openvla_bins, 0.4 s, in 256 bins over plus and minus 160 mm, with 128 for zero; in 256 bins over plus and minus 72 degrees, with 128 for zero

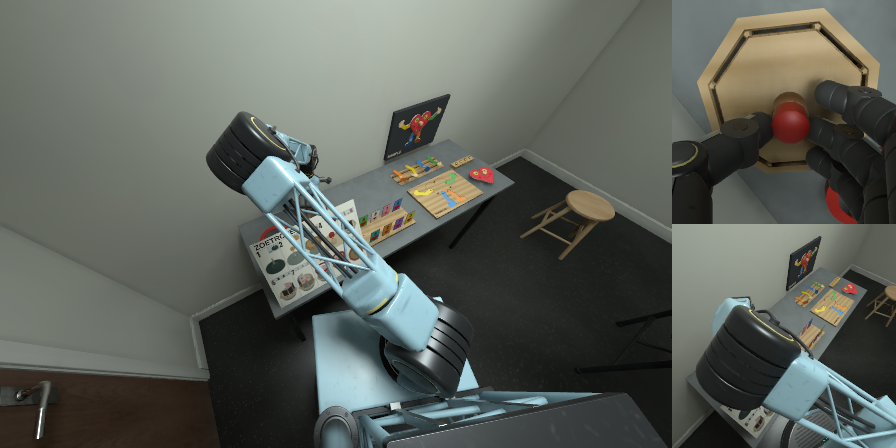R -121 -106 1085, 0 57 82, 0 82 -57, 22, tips 0 -19 176, 30 32 178, 0 26 177, -30 31 178. Camera 917, 0 -59 -81

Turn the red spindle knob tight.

129 127 128 129 133 134 11 128 128 128 128 128 128 128 128 128 128 128 128
